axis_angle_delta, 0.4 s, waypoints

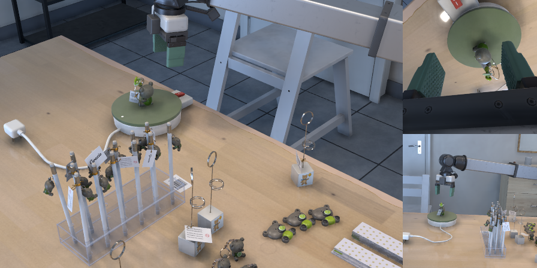R 371 1106 149, -3 8 -100, -92 -40 -1, 76. Camera -882 1018 748, 84 1 -55, 0 -100 -2

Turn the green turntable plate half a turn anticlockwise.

position: 0.2 -0.6 2.9; rotation: -0.91 -0.42 0.00 4.8; gripper: 9.4
